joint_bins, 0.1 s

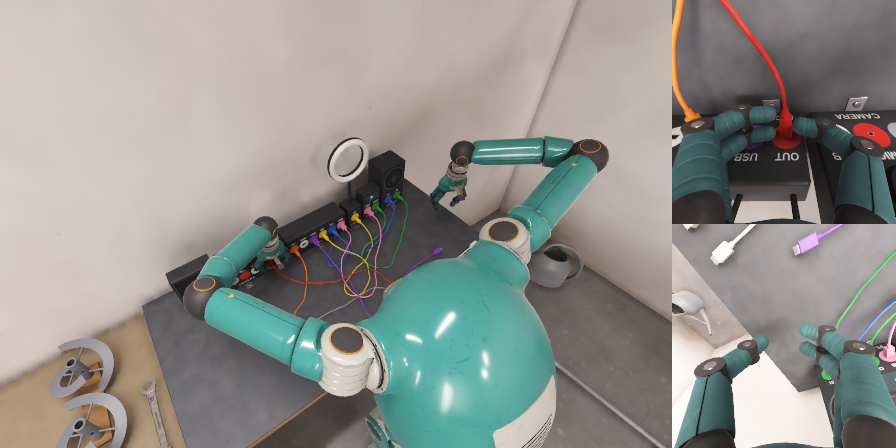R joints 98 114 -80 129 96 -75 -26, 376 -404 144, 12 -6 -99, 42 91 0, 34, tips 0 -26 146, 12 25 146, -12 25 147. L joints 102 59 -88 93 84 -67 -37, 580 182 41, 20 -1 -98, 9 100 0, 16, tips 0 17 129, 12 -16 130, -12 -16 130. Torso joints 428. Base. Camera -175 375 994, 60 -36 -72, -56 -82 -6

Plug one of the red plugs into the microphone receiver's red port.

128 128 128 128 128 128 128 68 128 128 128 128 128 128 128 128 128 128 128 128 128 128 128 128 45 128 127 127 128 128 128 128 128 128 128 128 128 128
